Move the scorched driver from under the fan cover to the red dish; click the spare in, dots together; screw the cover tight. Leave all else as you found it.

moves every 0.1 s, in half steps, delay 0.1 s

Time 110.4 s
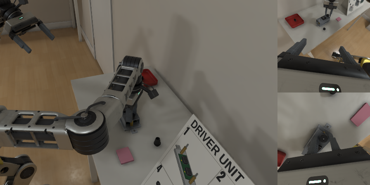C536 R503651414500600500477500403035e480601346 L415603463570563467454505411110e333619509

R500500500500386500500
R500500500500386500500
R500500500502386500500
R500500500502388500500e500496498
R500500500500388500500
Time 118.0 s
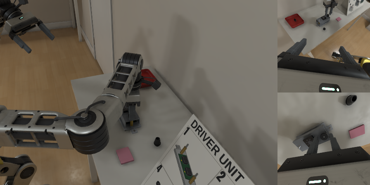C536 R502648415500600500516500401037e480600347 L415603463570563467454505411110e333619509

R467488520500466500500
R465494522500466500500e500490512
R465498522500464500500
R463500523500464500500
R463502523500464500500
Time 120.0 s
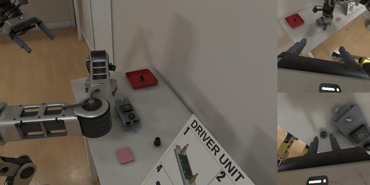C536 R474656433500600500598500481037e481603361 L415603463570563467454505411110e333619509

hold
R500506500500496500500
R500518500500486500500
R500526500500478500500
R500528500500476500500
R500522500500482500500
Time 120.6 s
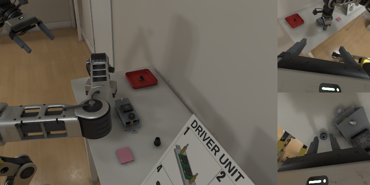C536 R474660433500600500600500491037e481605361 L415603463570563467454505411110e333619509

hold
hold
hold
R500500500500500500463
hold
hold
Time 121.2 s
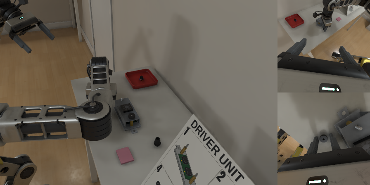C536 R474662433500600500600500499037e481606361 L415603463570563467454505411110e333619509

hold
R500492500500494500500
R500480500500484500500e500484498
R504466501500474500500
R511454504500468500500
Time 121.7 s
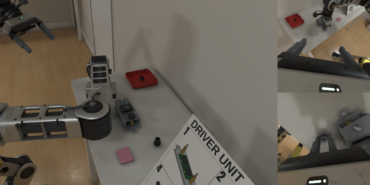C536 R474660433500600500600500504024e481604361 L415603463570563467454505411110e333619509

R520452509500464502500
R531456513500464500500
R537462516500464500500
R544468517500464500500
R546476520500464500500
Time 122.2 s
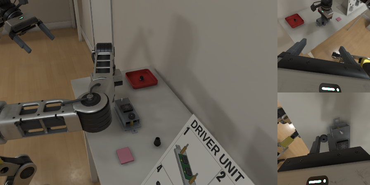C536 R480649435500600500594500535024e480600363 L415603463570563467454505411110e333619509

R550484520500464500500
R544494519500466498500
R535506514502470498500
R520512509500478500500
R509508503500490500500
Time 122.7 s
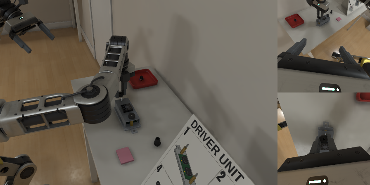C536 R492646440500600500578500563024e479599369 L415603463570563467454505411110e333619509

hold
hold
hold
R500502502500484500500
R498506502500468500500
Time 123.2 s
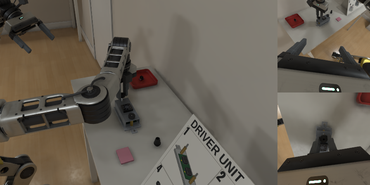C536 R493647440500600500575500566024e479599370 L415603463570563467454505411110e333619509

R498510500500462500500
R500510500500462500500
R500510498500464500500
R500512500500464500500
R500512500500466500500
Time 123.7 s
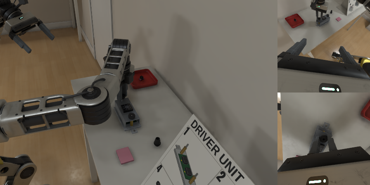C536 R493649440500600500550500586024e479601370 L415603463570563467454505411110e333619509

R500512500500476500500
R498508500500512500500
R498504500500554502500
R500504500500586502500
R500504500500606500500e499496496
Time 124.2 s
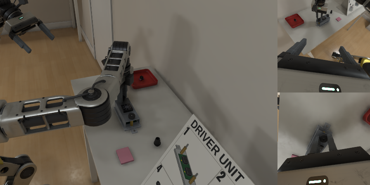C536 R493651440500600500551500586024e479602370 L415603463570563467454505411110e333619509

R500504500500614500500
R500504500500616500500
R500504500500616500500
R500504500500616500500
R500504500500616500500
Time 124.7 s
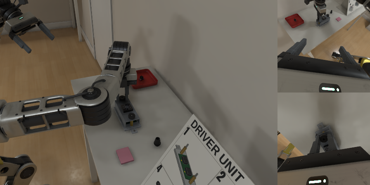C536 R493651440500600500600500504024e479601370 L415603463570563467454505411110e333619509

R500504500500616500500
R500504500500616500500e500494498
R500504500500614500500
R500504500500614500500
R500504500500616500500
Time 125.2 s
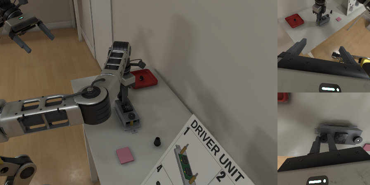C536 R493651440500600500554500416024e479600370 L415603463570563467454505411110e333619509

R500504500500616500500
R500504500500616500500
R500504500500616500500
R500504500500616500500
R500504500500616500500e500494498
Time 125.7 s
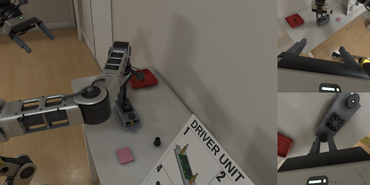C536 R493651440500600500455500411024e479600370 L415603463570563467454505411110e333619509

R500504500500614500500
R500504500500598500500
R500504500500578500500
R500504500500546500500
R500504502500518500500
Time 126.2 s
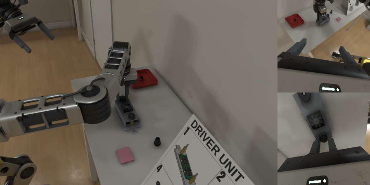C536 R493651440500600500402500481024e479599369 L415603463570563467454505411110e333619509

hold
hold
R500504500500480500511
R500502500500454500500
R500502500500424500500
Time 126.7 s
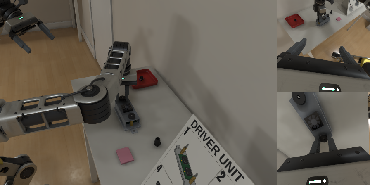C536 R493651440500600500401500483030e479599369 L415603463570563467454505411110e333619509

R500498502500402500500
R500498502500390500500
R500498500500388498500
R500500498500386498500
R500500500500386500500e500498498
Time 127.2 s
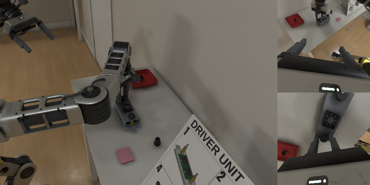C536 R493651441500600500450500414035e479600370 L415603463570563467454505411110e333619509

R500500500500388502500
R500500500500388500500
R500500500500386500500
R500500500500386500500
R500500500500386500500
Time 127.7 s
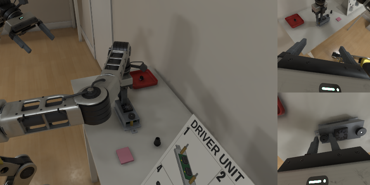C536 R493651440500600500550500413035e479600370 L415603463570563467454505411110e333619509

R500500500500388500500
R500500500500388500500
R500500500500386500500
R500500500500386500500e500496498
R500500500500388500500
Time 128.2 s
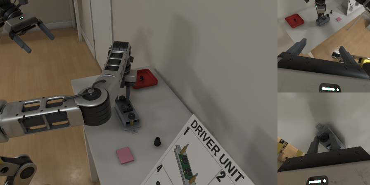C536 R493651440500600500600500499035e479601370 L415603463570563467454505411110e333619509

R500500500500388500500
R500500500500386502500
R500500500500386502500
R500500500500388500500
R500500500500388500500
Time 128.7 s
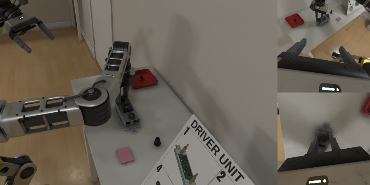C536 R493651440500600500551500586035e479602370 L415603463570563467454505411110e333619509

R500500500500386500500
R500500500500386500500
R500500500500386500500
R500500500500388500500e500496498
R500500500500392500500
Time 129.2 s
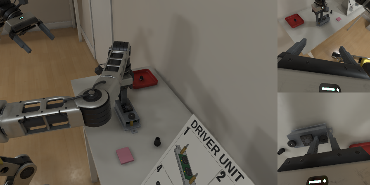C536 R493651440500600500451500587035e479602370 L415603463570563467454505411110e333619509

R500500500500412500500
R500502500500436500500
R500500500500466500500
hold
hold
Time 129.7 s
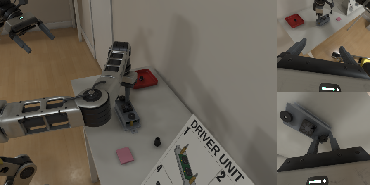C536 R493651440500600500407500536035e479602370 L415603463570563467454505411110e333619509

hold
R500500500500522500465
R500502500500548500500
R500502500500576500500
R500502500500600500500
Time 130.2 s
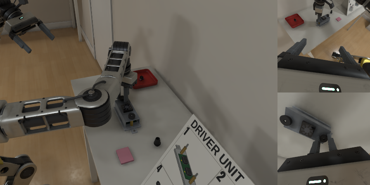C536 R493651440500600500414500550024e479602370 L415603463570563467454505411110e333619509

R500502500500610500500
R500504500500612500500
R500504500500614500500e500494498
R500504500500614500500
R500504500500614500500
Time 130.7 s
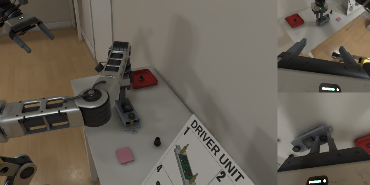C536 R493651440500600500494500600024e479602370 L415603463570563467454505411110e333619509

R500504500500614500500
R500504500500612500500
R500504500500612500500
R500504500500614500500
R500504500500614500500
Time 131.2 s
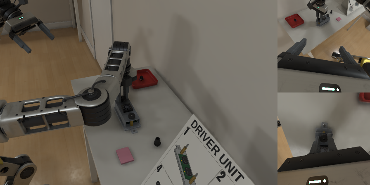C536 R493651440500600500583500556024e479601370 L415603463570563467454505411110e333619509

R500504500500612500500e500496498
R500504500500612500500
R500504502500614500500
R500504502500614500500
R500504500500614500500
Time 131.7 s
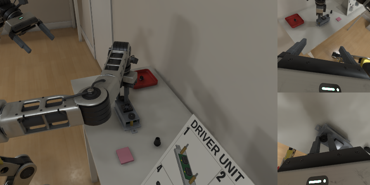C536 R493651440500600500590500456024e479601370 L415603463570563467454505411110e333619509

R500504500500614500500
R500504500500612500500
R500504500500612500500e500494498
R500504500500614500500
R500502500500614500500
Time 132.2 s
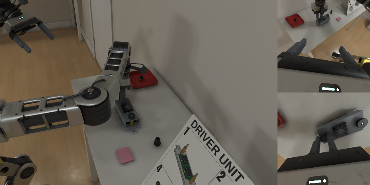C536 R493651440500600500508500400024e479600370 L415603463570563467454505411110e333619509

R500502500500614500500
R500502500500614500500
R500502500500612500500
R500502500500608500500
R500502500500588500500
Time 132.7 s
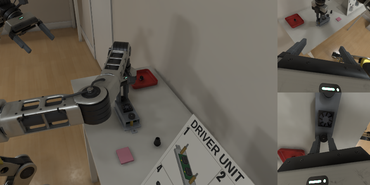C536 R493651440500600500418500443024e479600369 L415603463570563467454505411110e333619509

R500502500500564500500e500494500
R500502500500534500500
R500502500500512500500
hold
hold
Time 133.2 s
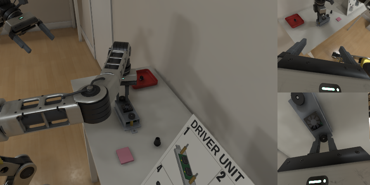C536 R493651440500600500401500489024e479599369 L415603463570563467454505411110e333619509

R500502500500476500511
R500502500500450500500
R500502500500420500500
R500498500500398500500
R500498500500388500500
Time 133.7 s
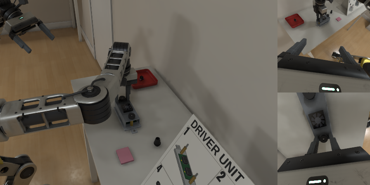C536 R493651440500600500410500457035e479600369 L415603463570563467454505411110e333619509

R500500500500388500500
R500500500500388500500
R500500500500386500500
R500500502500386500500
R500500500500388500500
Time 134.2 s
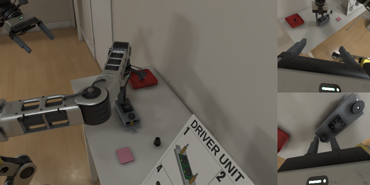C536 R493651440500600500490500400035e479601370 L415603463570563467454505411110e333619509

R500500500500388500500
R500500500502386500500e500492500
R500500500502386500500
R500498500500388500500
R500500500500388500500
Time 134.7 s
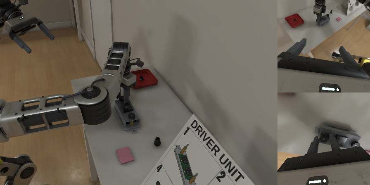C536 R493651440500600500581500442035e479600369 L415603463570563467454505411110e333619509

R500500500500386500500
R500500500500386500500
R500500500500388500500
R500500500500388500500
R500500500500386500500
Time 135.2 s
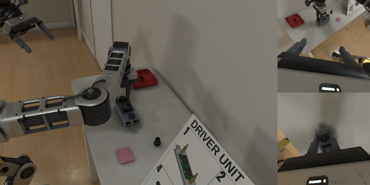C536 R493651440500600500591500540035e479601370 L415603463570563467454505411110e333619509

R500500500500386500500
R500500500500386500500
R500500500500388500500
R500500500500388500500
R500500500500386500500
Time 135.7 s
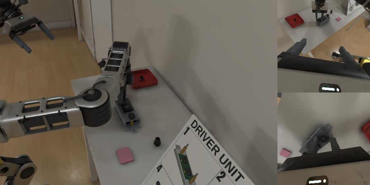C536 R493651440500600500511500599035e479602370 L415603463570563467454505411110e333619509

R500500500500386500500e500496500
R500502500500388500500
R500500500500392500500
R500500500500410500500
R500500500500434500500
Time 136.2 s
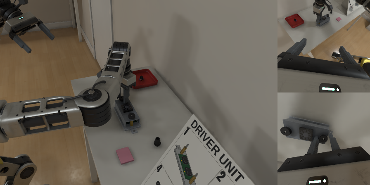C536 R493651440500600500420500561035e479602370 L415603463570563467454505411110e333619509

R500500500500466500500
R500500500500488500500
hold
hold
R500500500500524500465
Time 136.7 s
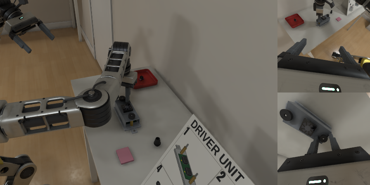C536 R493651440500600500406500533035e479602370 L415603463570563467454505411110e333619509

R500500500500550500500
R500502500500580500500
R500502500500600500500
R500502500500610500500
R500502500500614500500e500496498
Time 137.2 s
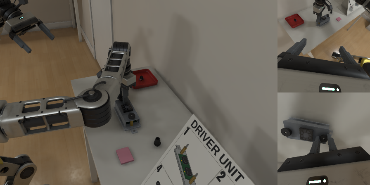C536 R493651440500600500436500577024e479602370 L415603463570563467454505411110e333619509

R500502500500614500500
R500504500500614500500
R500504500500612500500
R500504500500612500500
R500504500500614500500
